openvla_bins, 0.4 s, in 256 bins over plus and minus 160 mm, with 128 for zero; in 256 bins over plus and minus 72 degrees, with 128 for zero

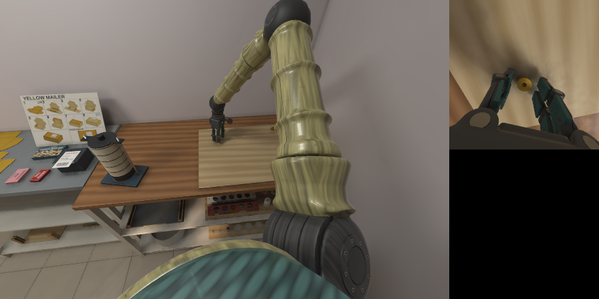R -39 -79 1019, 0 73 68, -44 61 -66, 46. Base. Head -44 43. Camera 676, 0 -73 -68

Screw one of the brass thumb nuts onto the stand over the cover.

128 133 132 128 128 128 105 128 128 128 128 128
